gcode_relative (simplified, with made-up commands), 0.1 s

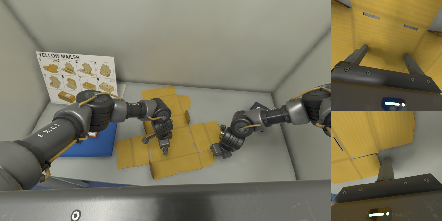R 350 -273 17, 0 0 -100, 19 -98 0, 0. L 418 3 15, 0 0 -100, 98 19 0, 104. Base. Camera 114 -2 827, 53 -2 -85, -3 -100 0

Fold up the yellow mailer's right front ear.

T1 G91 G1 X0.0 Y-0.5 Z-1.2 A-0.1 B0.0 C0.0 S0.0
T2 G91 G1 X0.0 Y0.0 Z0.0 A0.0 B0.0 C0.0 S103.6
